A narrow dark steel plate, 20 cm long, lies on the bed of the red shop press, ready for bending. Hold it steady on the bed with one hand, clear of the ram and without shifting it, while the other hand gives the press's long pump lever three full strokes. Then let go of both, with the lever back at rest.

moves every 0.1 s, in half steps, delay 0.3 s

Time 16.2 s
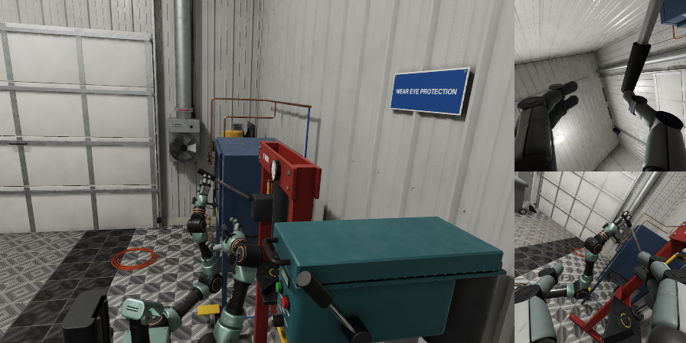C514 R472628519454511588572447545108t500437646i512562647m488562647e473693443 L438608623504423564456556570065t500542646i512460647m488460647e451729590

R497536497e498536501 L499534496e502538499
R497536497e498536499 L497532497e501538498
R497536497e500540500 L497534497e500540500
R497536497e500540500 L497536497e500540500
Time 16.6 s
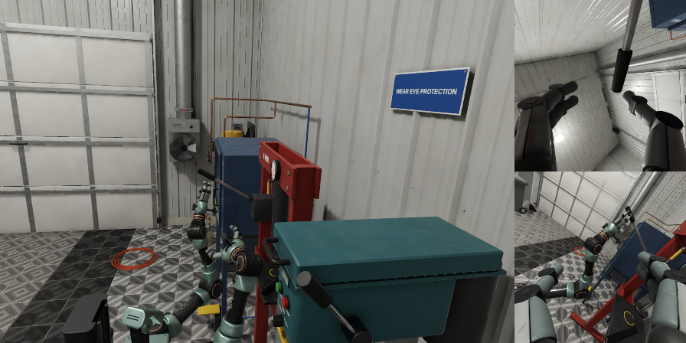C514 R472636519454511588572447545108t500437646i512562647m488562647e473701443 L438616623504423564456556570065t500542646i512460647m488460647e451738590

R499536498e498538499 L499536498e500540500
R499534496e496534499 L499534498e501538498
R497536497e500538500 L497534497e500538500
R497538497e500540500 L497536497e500540500
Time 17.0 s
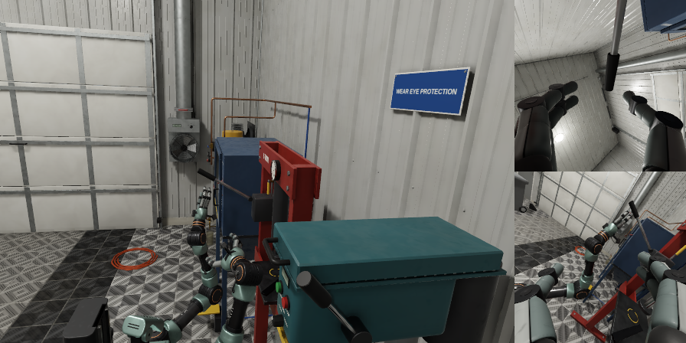C514 R472645519454511588572447545108t500437646i512562647m488562647e473709443 L438624623504423564456556570065t500542646i512460647m488460647e451746590

R498536499e496536499 L499534496e501538498
R497530497e486526495 L499528496e505532495
R497522497e477514491 L497522497e506526492
R497514497e484510494 L497514497e503518495
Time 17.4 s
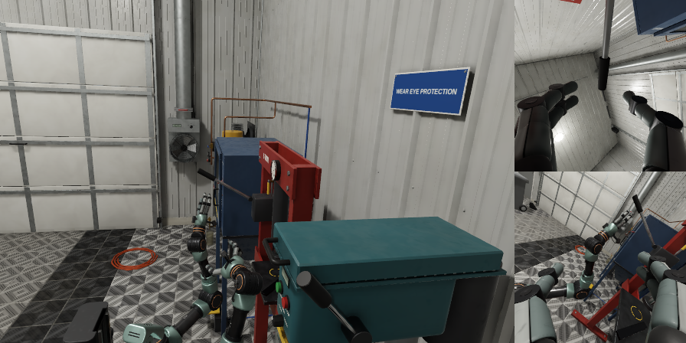C514 R472653519454511588572447545108t500437646i512562647m488562647e473717443 L438632623504423564456556570065t500542646i512460647m488460647e451754590

R497510497e496510499 L497508497e500512500
Re502506499
hold
hold
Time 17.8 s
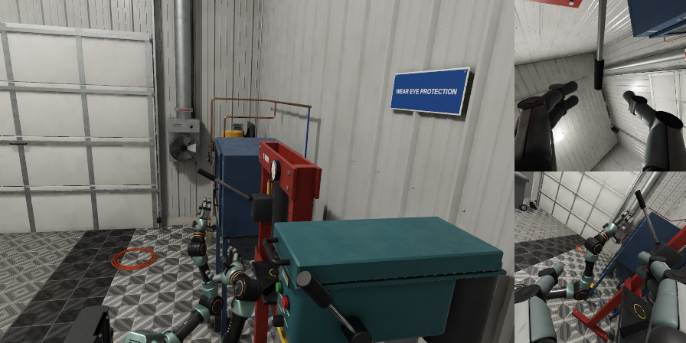C514 R472658519453511588572447545108t500437646i512562647m488562647e469721442 L438637623504423564456556570065t500542646i512460647m488460647e452759589

hold
E495489
E485465
E470431
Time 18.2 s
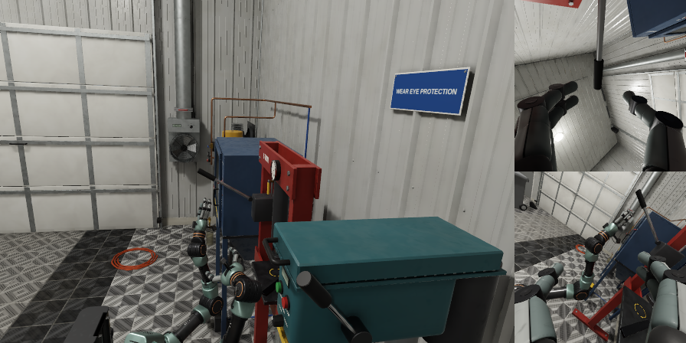C514 R472659519453511588572447545108t500437646i512562647m488562647e470721442 L438638623504423564456556570065t500542646i512460647m488460647e452760589

E456398
E445374
E440361
E441364
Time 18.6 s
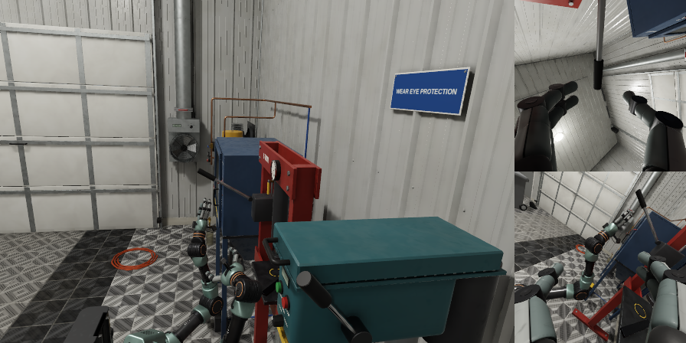C514 R472659519454511588572447545108t500437646i512562647m488562647e470721442 L438638623504423564456556570065t500542646i512460647m488460647e452760589

E449382
E461411
E477446
hold
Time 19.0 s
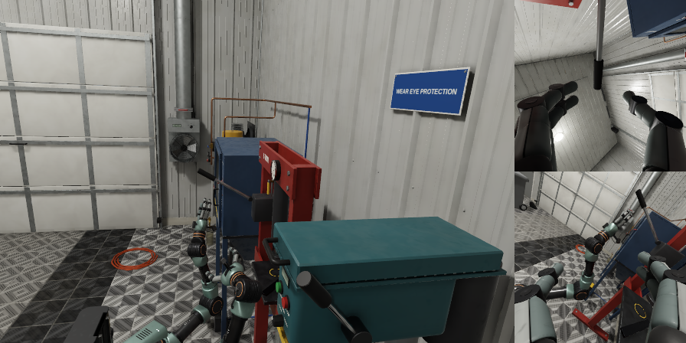C514 R472659519454511588572447545108t500437646i512562647m488562647e470721442 L438638623504423564456556570065t500542646i512460647m488460647e452760589

hold
hold
hold
hold
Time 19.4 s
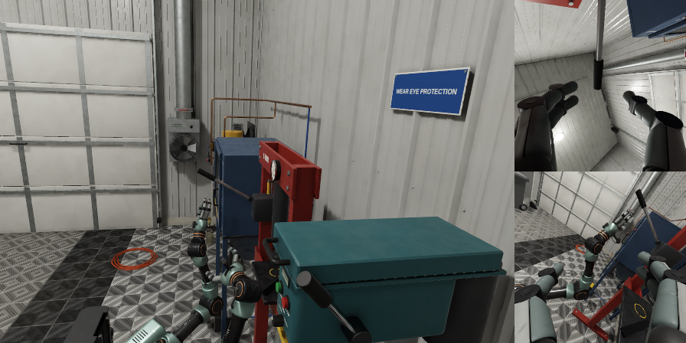C514 R472659519453511588572447545108t500437646i512562647m488562647e470722442 L438638623504423564456556570065t500542646i512460647m488460647e452760589

hold
R480504504499502498500t500495500i500505500m500505500 L498486507t500495500i500505500m500505500
R465514511t500489500i500511500m500511500 L500474516
R464534516497502503500i500511500m500511500 L500466523t500495500i500505500m500505500
R477550516496500508500t500494500i500507500m500507500 L501462527t500498500i500501500m500501500
R500560513497498513500t500498500 L503458529t500490498i500508499m500508499
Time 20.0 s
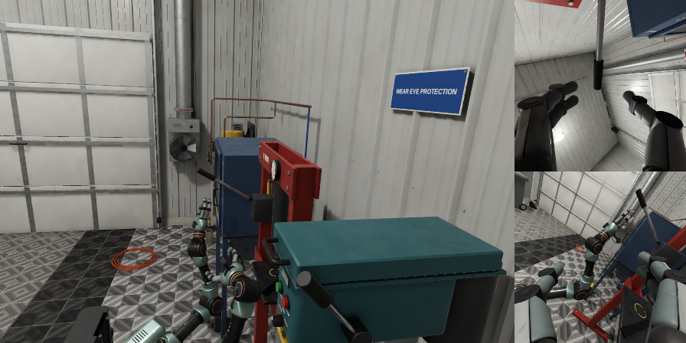C514 R470659519454511588572447545110t500436646i512563647m488563647e471723443 L438637623504423564456556570063t500541646i512461647m488461647e452759588

R526564510498494517500 L500456528t500499500i500501500m500501500
R546564512497492518500 L500454528t500489498i500509499m500509499
R555560514497492518500 L500454531501498502500t500502501i500499500m500499500
R557556516497492518500 L499452534
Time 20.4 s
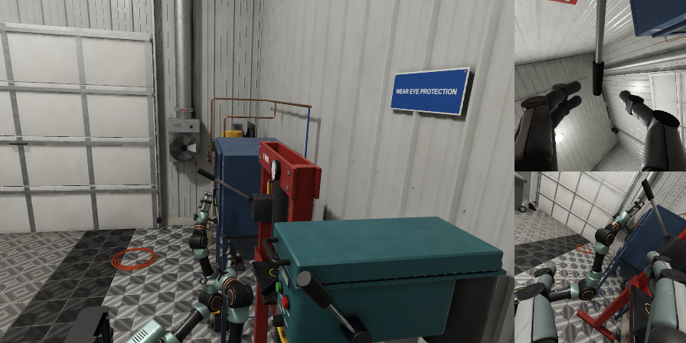C514 R466669523454511588575451545126t500425646i512574647m488574647e480737450 L438630630504423564456556570052t500535645i512466647m488466647e451751585

R557556516497492518500 L501452533t500505501
R557554516495492517500 L500454531
R559556519495492517500 L500456531
R556554519495492517500 L500458528
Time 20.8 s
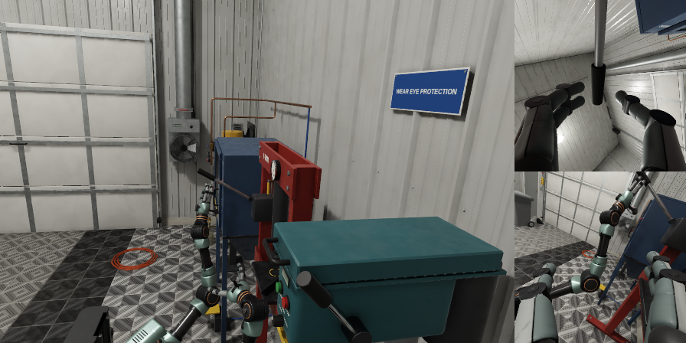C514 R477682526448506585578463550126t500425646i512574647m488574647e486752454 L439620637504423564455555570046t500532645i512469646m488469646e448740582

R556556521497492518500 L499460527
R552554522497492518500 L499468521
R550556526497492518500 L499474514t500498500i500501500m500501500
R546552527497494518500 L501484507t500495500i500505500m500505500
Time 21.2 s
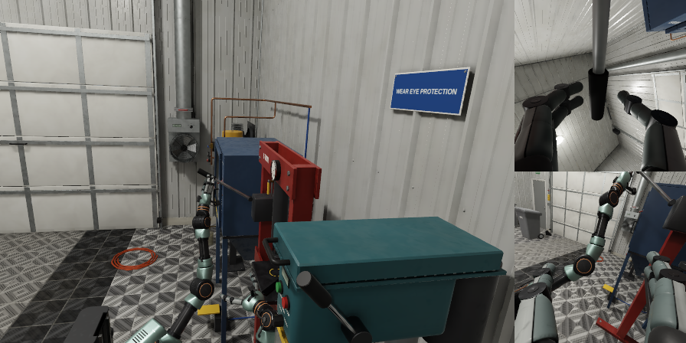C514 R490695531443501582579475556126t500425646i512574647m488574647e488759455 L439611645504423564454555570049t500534646i512467646m488467646e440728577

R539546525495496517500 Lt500495500
R530538524496496514500 Lt500498500i500501500m500501500
R519530520496498511500 Lt500490498i500506499m500506499
R511520517496500508500 Lt500498499i500501500m500501500
